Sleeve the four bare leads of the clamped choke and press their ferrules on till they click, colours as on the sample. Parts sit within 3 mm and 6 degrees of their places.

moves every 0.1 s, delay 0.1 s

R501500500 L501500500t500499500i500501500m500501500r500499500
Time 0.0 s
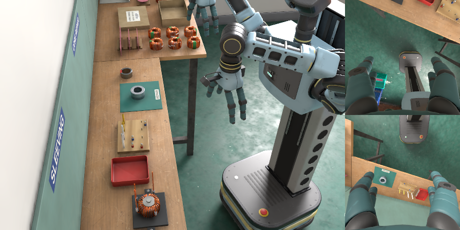C543 R528658540500600500543500410112t519434631i519566631m481566631r481434631e551639603 L540678454500600500457500590111t519566631i519434631m481434631r481566631e614642443

L501499500t500488500i500512500m500512500r500488500
L501497500
Lt500489500i500511500m500511500r500489500
L501497501t500489500i500511500m500511500r500489500
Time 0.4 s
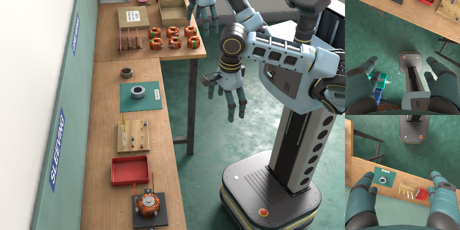C543 R528658540500600500543500410112t519434631i519566631m481566631r481434631e550639603 L540678454500600500457500590092t519554631i519445631m481445631r481555631e614642443

Lt500489500i500511500m500511500r500489500
Lt500489500i500511500m500511500r500489500
Lt500489500i500511500m500511500r500489500
Lt500489500i500511500m500511500r500489500
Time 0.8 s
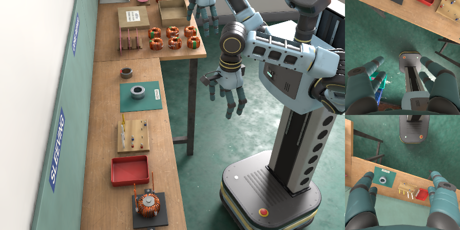C543 R528658540500600500543500410112t519434631i519566631m481566631r481434631e550639603 L540678454500600500457500590066t519540631i519458632m481458632r481542631e613642443

Lt500489500i500511500m500511500r500489500
Lt500488500i500511500m500511500r500488500
Lt500488500i500512500m500512500r500488500
L503499501t500487499i500512499m500512499r500488499
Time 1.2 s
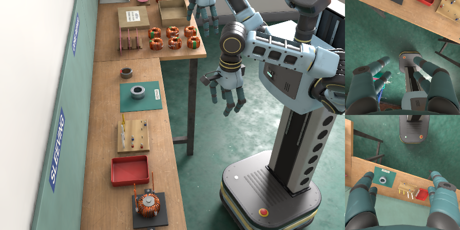C543 R528658540500600500543500410112t519434631i519566631m481566631r481434631e550639603 L540678454500600500457500590039t519526632i519470632m481470632r481529632e613642443

Lt500494499i500513499m500513499r500487499
Lt500494500i500508500m500508500r500494500
Lt500496500i500505500m500505500r500495500
Lt500499500i500501500m500501500r500499500
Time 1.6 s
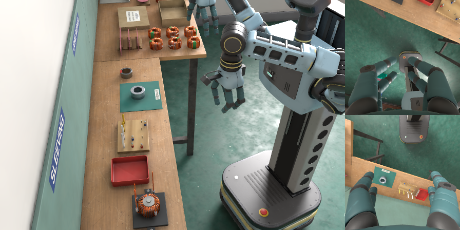C543 R528658540500600500543500410112t519434631i519566631m481566631r481434631e550639603 L541677454500600500457500590019t519517631i519482631m481482631r481519631e614642443

R501499501 Lt500488495i500520492m500520492r500479492
Lt500499499i500502499m500502499r500497499
Lt500488495i500518492m500518492r500482492 B501499498
Lt500505503i500494503m500494503r500507503 B504493487
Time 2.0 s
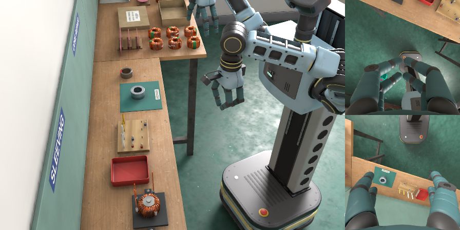C543 R528658540500600500543500410112t519434631i519566631m481566631r481434631e550639604 L540677454500600500457500590002t519510628i519491628m481491628r481508628e614642443

B509483469
Li500491504 B514474454
B516470448
Lm500498501 B514474454
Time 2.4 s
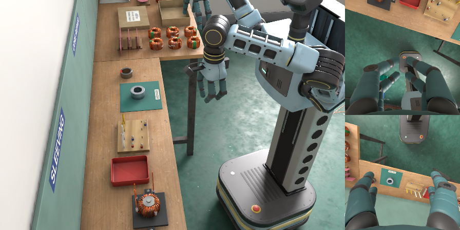C543 R519658558500600500533500405112t519434631i519566631m481566631r481434631e550639618 L523678471500600500467500594012t519515631i519486631m481486631r481515631e594642452

B509483470
hold
hold
hold
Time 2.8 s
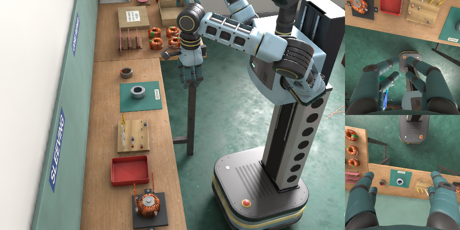C543 R517657567500600500528500404112t519434631i519566631m481566631r481434631e550639625 L516677480500600500472500596013t519515631i519485631m481485631r481515631e586642456

hold
hold
hold
hold
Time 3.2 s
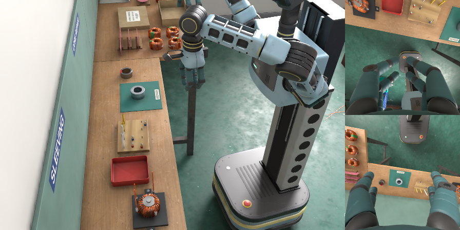C543 R517658567500600500528500404112t519434631i519566631m481566631r481434631e550639625 L515678480500600500472500596013t519515631i519485631m481485631r481515631e586642456

hold
hold
hold
hold
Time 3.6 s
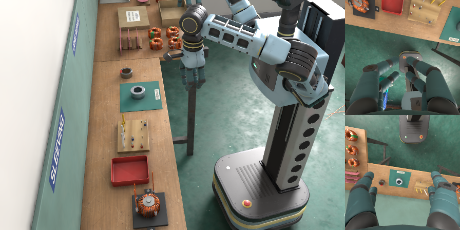C543 R517658567500600500528500404112t519434631i519566631m481566631r481434631e550639625 L516677480500600500472500596013t519515631i519485631m481485631r481515631e586642456

hold
hold
hold
L500501503502499501500
L496505510506496501500
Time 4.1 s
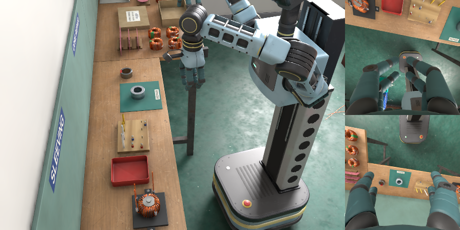C543 R517658567500600500528500404112t519434631i519566631m481566631r481434631e550639625 L516678480500600500472500596013t519515631i519485631m481485631r481515631e586642456

L490511523514491503500
L483515538524484503500
L476517554535476502500
L471513568546467498500
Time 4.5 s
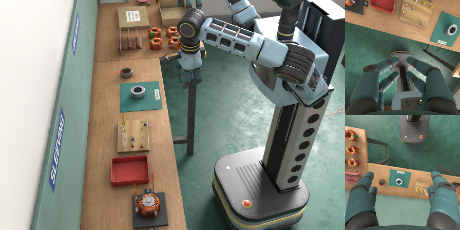C543 R517658567500600500528500404112t519434631i519566631m481566631r481434631e550639625 L511682490496598519460481590013t519515631i519485631m481485631r481515631e584645454

L467504578557457491500
L462489580567447481500
L456473571577439467500e485542473
L448459552585434452500e486548471
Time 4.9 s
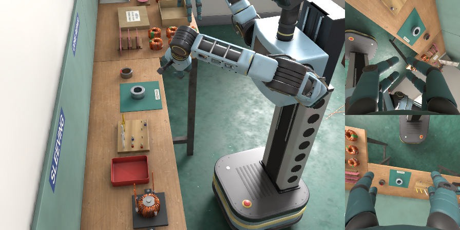C543 R517658567500600500528500404112t519434631i519566631m481566631r481434631e550639625 L500681515486570570422449535014t519515631i519485631m481485631r481515631e578653449

L438453524592432437500e488552471
L429457493597435424500e491555473
L425472465600441415500e493556476
L426493445603448412500e494556480
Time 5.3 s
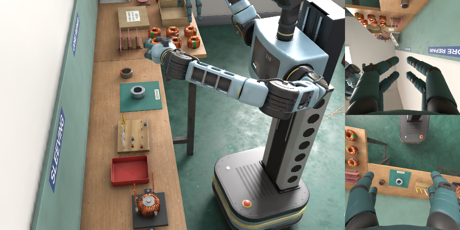C543 R517658567500600500528500404112t519434631i519566631m481566631r481434631e550639625 L479666520453508588416526452014t519515631i519485631m481485631r481515631e575668441

L433514434603455413500e494554485
L443534431602460418500e495554489
L457551432599463424500e495551493
L471564437594464431500e497548495
